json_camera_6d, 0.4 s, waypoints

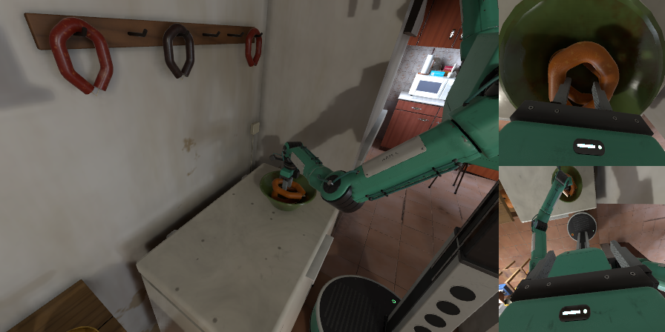R 477 -530 618, -5 85 53, 56 -41 72, 110. L 182 104 1089, -5 84 53, 57 -41 71, 43. Camera 734, 5 -85 -53
{"right": {"position": [0.477, -0.530, 0.618], "rotation": [-0.827, -0.332, 0.455, 0.561, -0.413, 0.718], "gripper": 0.110}, "left": {"position": [0.182, 0.104, 1.089], "rotation": [-0.822, -0.341, 0.456, 0.567, -0.413, 0.712], "gripper": 0.043}}

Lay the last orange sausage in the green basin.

{"right": {"position": [0.477, -0.530, 0.617], "rotation": [-0.826, -0.333, 0.454, 0.561, -0.413, 0.718], "gripper": 0.110}, "left": {"position": [0.181, 0.114, 1.095], "rotation": [-0.821, -0.345, 0.455, 0.568, -0.417, 0.709], "gripper": 0.045}}
